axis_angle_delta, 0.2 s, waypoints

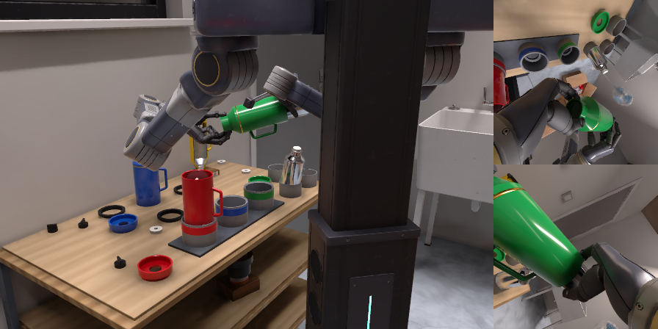R 512 -37 368, 49 -51 -71, 84 8 53, 66, tips 15 6 125, 23 90 128, 6 85 126, -10 43 56, -22 41 51. L 541 163 313, -8 -96 26, -3 26 96, 37, tips 13 -21 124, 23 -72 125, 4 -74 125, -10 -42 56, -22 -42 51. Base. Camera -784 312 615, 94 -15 -31, -16 -99 -1

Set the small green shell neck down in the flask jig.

right position: 0.0 0.1 0.0; rotation: -0.47 0.26 0.84 0.4; gripper: 5.3; thumb: -0.1 0.0 0.0; index: 0.0 0.1 0.0; middle: 0.1 0.0 0.0; ring: 0.0 0.0 0.0; little: 0.0 0.0 0.0
left position: 0.0 -0.2 0.1; rotation: -0.96 -0.13 -0.23 0.3; gripper: 2.2; thumb: 0.6 -4.7 -2.2; index: -0.2 2.6 -0.9; middle: 0.1 2.6 -1.0; ring: 0.0 0.0 0.0; little: 0.0 0.0 0.0
